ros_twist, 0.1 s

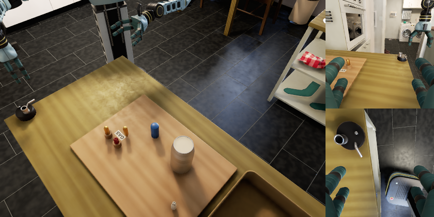R 443 -562 161, 0 0 -100, -98 -21 0, 100, tips 19 -58 131, 19 58 132, -19 58 131, -19 -58 131. L 498 -97 235, 43 -90 -10, -90 -43 0, 104, tips 19 60 131, 19 -60 131, -19 -60 131, -19 60 131. Base. Camera 1348 -326 793, -56 28 -78, 44 90 0

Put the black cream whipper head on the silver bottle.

right_twist: {linear: {x: 0.000, y: 0.000, z: 0.000}, angular: {x: 0.00, y: 0.00, z: 0.00}}
right_gripper: {position: 0.100}
right_thumb: {thumb_x: 0.000, thumb_y: 0.000, thumb_z: 0.000}
right_index: {index_x: 0.000, index_y: 0.000, index_z: 0.000}
right_middle: {middle_x: 0.000, middle_y: 0.000, middle_z: 0.000}
right_ring: {ring_x: 0.000, ring_y: 0.000, ring_z: 0.000}
left_twist: {linear: {x: 0.000, y: 0.000, z: 0.000}, angular: {x: 0.00, y: 0.00, z: 0.00}}
left_gripper: {position: 0.104}
left_thumb: {thumb_x: 0.000, thumb_y: 0.000, thumb_z: 0.000}
left_index: {index_x: 0.000, index_y: 0.000, index_z: 0.000}
left_middle: {middle_x: 0.000, middle_y: 0.000, middle_z: 0.000}
left_ring: {ring_x: 0.000, ring_y: 0.000, ring_z: 0.000}
cmd_vel: {linear: {x: 0.018, y: -0.225}, angular: {z: 0.29}}
